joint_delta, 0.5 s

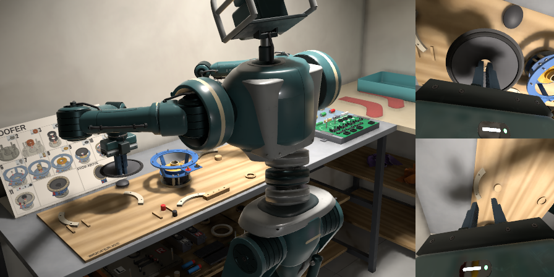R joints 85 33 -88 74 -94 88 -73, 558 -205 156, 0 -1 -100, -91 -41 0, 30. L joints 88 48 -101 99 -94 78 -129, 471 231 117, 0 1 -100, 0 -100 -1, 7. Torso joints 447. Base. Camera -864 908 776, 74 -58 -36, -63 -77 -6

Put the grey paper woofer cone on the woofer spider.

L516311539463524549648503 B500500500
